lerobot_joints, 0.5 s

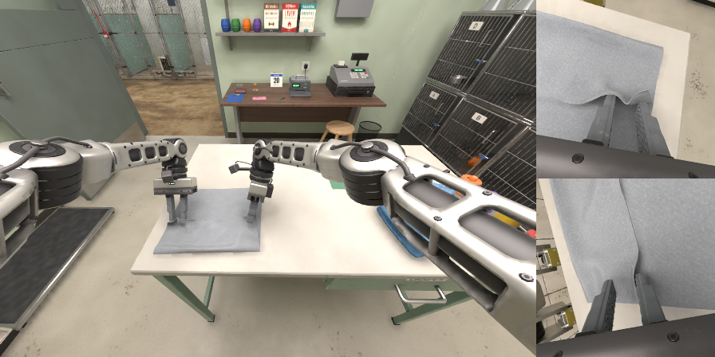R joints 80 -8 -116 35 -45 82 -53, 450 53 869, -47 24 -85, 88 2 -48, 25. L joints 81 26 -117 44 118 -99 16, 450 279 868, -60 -1 -80, -2 100 0, 25. Torso joints 455. Base. Head 0 43. Camera 123 0 1334, 73 0 -68, 0 -100 0
{"right_j1.pos": 79.9, "right_j2.pos": -7.9, "right_j3.pos": -115.6, "right_j4.pos": 35.0, "right_j5.pos": -45.5, "right_j6.pos": 81.8, "right_j7.pos": -53.3, "right_grip.pos": 23, "left_j1.pos": 81.4, "left_j2.pos": 26.0, "left_j3.pos": -116.8, "left_j4.pos": 44.5, "left_j5.pos": 117.9, "left_j6.pos": -99.0, "left_j7.pos": 16.0, "left_grip.pos": 23, "t1.pos": 455.0, "forward.pos": 0.0, "left.pos": 0.0, "turn_left.pos": 0.0, "pan.pos": -0.1, "tilt.pos": 42.9}

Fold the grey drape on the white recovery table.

{"right_j1.pos": 81.0, "right_j2.pos": -8.1, "right_j3.pos": -115.6, "right_j4.pos": 34.3, "right_j5.pos": -46.5, "right_j6.pos": 81.0, "right_j7.pos": -54.0, "right_grip.pos": 23, "left_j1.pos": 82.1, "left_j2.pos": 25.5, "left_j3.pos": -116.1, "left_j4.pos": 42.6, "left_j5.pos": 116.9, "left_j6.pos": -98.8, "left_j7.pos": 14.9, "left_grip.pos": 23, "t1.pos": 455.0, "forward.pos": 0.0, "left.pos": 0.0, "turn_left.pos": 0.0, "pan.pos": 0.0, "tilt.pos": 42.8}
